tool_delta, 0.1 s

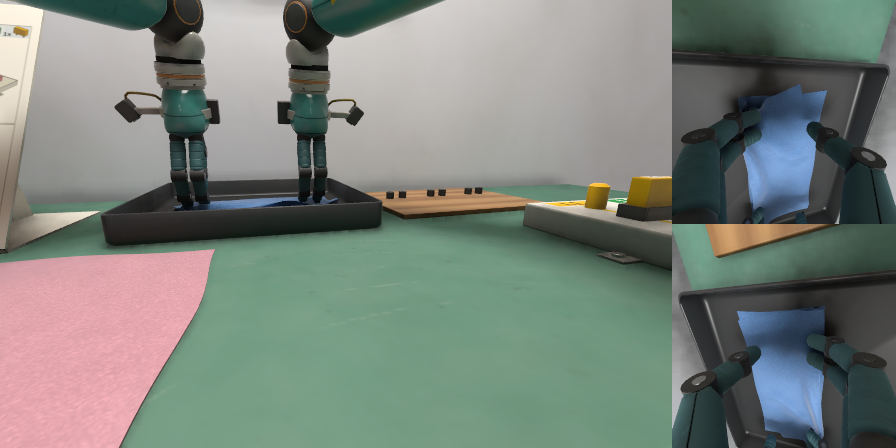R -48 69 526, -6 97 24, 22 25 -94, 51, tips 0 -34 145, 12 33 146, -12 33 147. L -212 70 485, -6 97 24, -23 -25 94, 50, tips 0 34 146, 12 -33 146, -12 -33 146. Base. Head -14 14. Camera 104, 0 25 97, 100 0 0

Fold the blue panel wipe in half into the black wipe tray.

R500505501500500500501t500500500i500501500m500501500 L499494501500500500501t500501500i500499500m500499500 B500500500
